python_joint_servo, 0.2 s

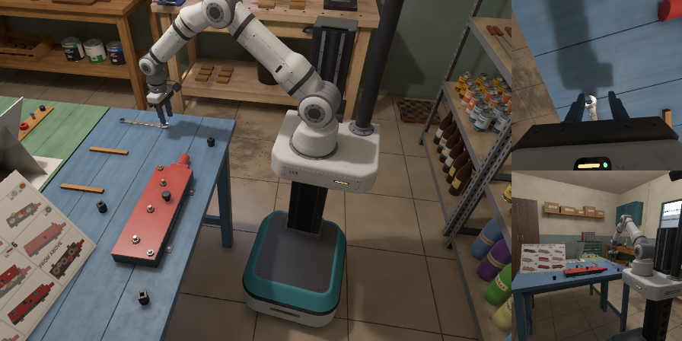R joints 97 47 87 0 50 -4, -8 -587 69, 1 9 -100, 100 -5 1, 43. Torso joints 551. Base. Camera 1042 67 898, -70 -19 -68, -27 96 1
arm.servo_j([1.686, 0.827, 1.522, 0.002, 0.880, -0.068])
arm.gripper.move(0.043)
torso.move(0.551)
base.move(0.000, 0.000, 0.000)

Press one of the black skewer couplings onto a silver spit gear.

arm.servo_j([1.686, 0.726, 1.708, 0.019, 0.844, -0.002])
